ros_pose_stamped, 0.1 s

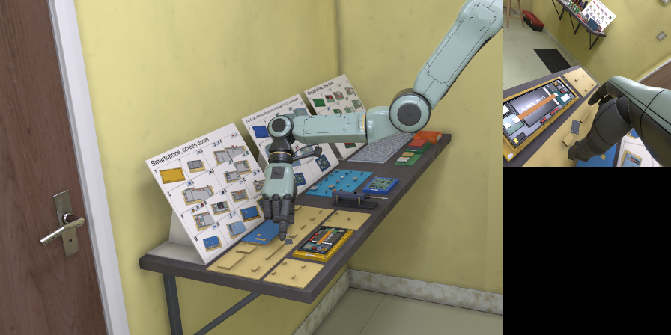R 569 259 51, -2 3 -100, -30 95 4, 65, tips 20 -1 149, 20 113 150, 8 52 89, -13 49 79. Base. Camera -142 1501 649, 52 -80 -29, -85 -52 -9
pose: {position: {x: 0.5695, y: 0.2590, z: 0.0507}, orientation: {x: 0.151, y: -0.988, z: -0.018, w: 0.006}}
gripper: {position: 0.0652}
thumb: {thumb_x: 0.0195, thumb_y: -0.0014, thumb_z: 0.1490}
index: {index_x: 0.0197, index_y: 0.1135, index_z: 0.1504}
middle: {middle_x: 0.0079, middle_y: 0.0524, middle_z: 0.0895}
ring: {ring_x: -0.0134, ring_y: 0.0485, ring_z: 0.0794}
base: {forward: 0.0000, left: 0.0000, turn_left: 0.000}

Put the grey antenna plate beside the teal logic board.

pose: {position: {x: 0.5689, y: 0.2587, z: 0.0487}, orientation: {x: 0.071, y: -0.997, z: -0.015, w: 0.004}}
gripper: {position: 0.0525}
thumb: {thumb_x: 0.0195, thumb_y: 0.0085, thumb_z: 0.1490}
index: {index_x: 0.0197, index_y: 0.1045, index_z: 0.1504}
middle: {middle_x: 0.0079, middle_y: 0.0525, middle_z: 0.0893}
ring: {ring_x: -0.0134, ring_y: 0.0485, ring_z: 0.0796}
base: {forward: -0.0002, left: 0.0000, turn_left: 0.000}
